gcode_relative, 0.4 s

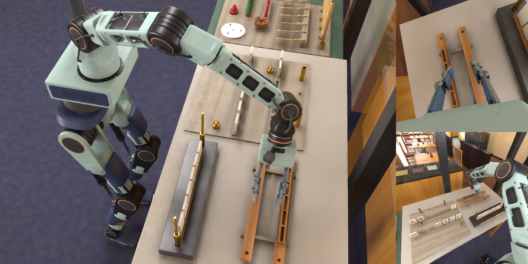R 627 -296 102, -1 -44 -90, -100 1 1, 52. Base. Camera 565 -934 1145, -14 62 -77, 98 22 0

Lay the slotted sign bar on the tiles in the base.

G91 G1 X50.7 Y28.7 Z-32.2 A-4.4 B-0.3 C-0.3 S52.1
